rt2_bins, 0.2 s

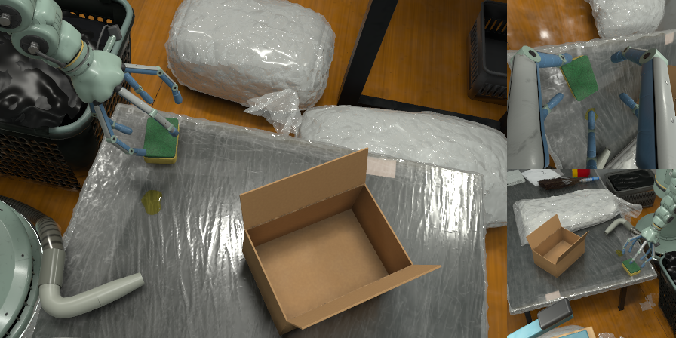R 532 -54 486, 42 -30 -86, -33 -93 16, 114, tips 0 -63 192, 60 -19 192, 37 51 192, -37 51 192, -60 -19 192. Camera 338 -604 1341, 31 37 -88, 83 -56 6

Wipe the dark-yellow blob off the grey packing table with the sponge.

0 130 127 125 128 128 128 96 128 128 128 128 128 128 128 128 128 128 128 128 128 128 128
